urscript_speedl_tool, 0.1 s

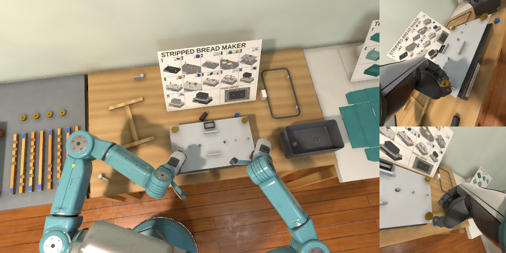R 250 1030 236, 0 100 -1, 47 0 88, 34, tips 15 22 124, 24 72 126, 6 71 125. L -47 1060 195, 0 100 1, -38 1 -92, 17, tips 15 -30 124, 24 -61 125, 6 -64 126. Base. Camera 1195, 0 95 32, 100 0 0

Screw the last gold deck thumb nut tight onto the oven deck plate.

speedl(in_tool([0.000, 0.000, 0.000, 0.00, 0.00, 0.00]), a=5) # right
rq_move(163) # right
set_thumb([0.000, 0.000, 0.000]) # right
set_index([0.000, 0.000, 0.000]) # right
set_middle([0.000, 0.000, 0.000]) # right
speedl(in_tool([0.003, 0.000, -0.003, 0.00, 0.00, 0.00]), a=5) # left
rq_move(248) # left
set_thumb([0.000, 0.000, 0.000]) # left
set_index([0.000, 0.000, 0.000]) # left
set_middle([0.000, 0.000, 0.000]) # left
set_base([0.000, 0.000, 0.00])
